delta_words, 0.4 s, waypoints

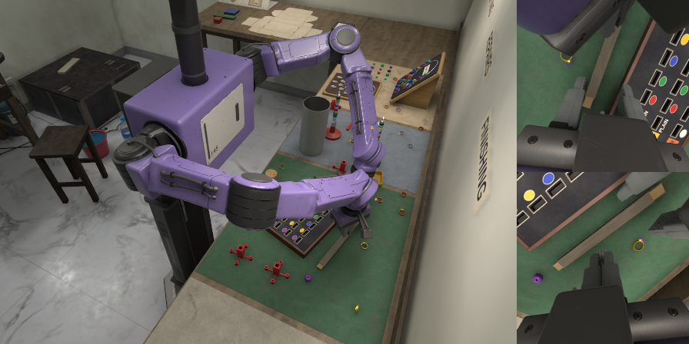R 248 831 592, 4 99 10, 92 -8 39, 5. L 282 843 669, -12 94 -31, -86 6 51, 45. Base. Camera 930, -1 70 71, 100 1 0

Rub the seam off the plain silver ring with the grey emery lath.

R right 18 down 18 away 5 tipnear 11 ccw 25 tipright 2 close 5 L right 26 down 15 away 10 tipaway 5 cw 9 B500500500
